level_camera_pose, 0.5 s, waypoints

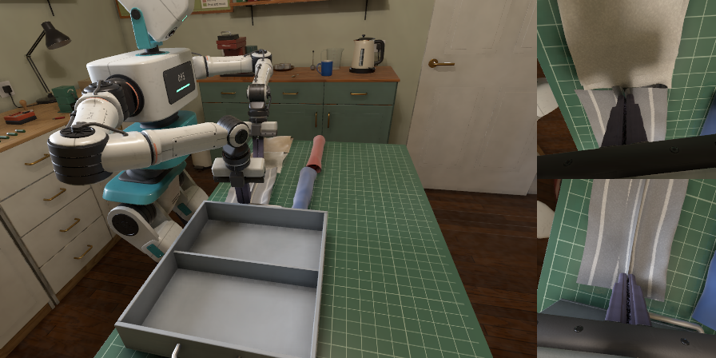R -90 492 693, 2 98 20, 99 0 -10, 2. L -60 490 922, -4 96 -27, 99 1 -13, 2. Base. Camera 508, -3 50 87, 100 5 0
R478623423502598520599500490002 L485623481496596473599501487002 B500500500

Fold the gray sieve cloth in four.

R478623423502598520599500490004 L485623481496596473599500487004
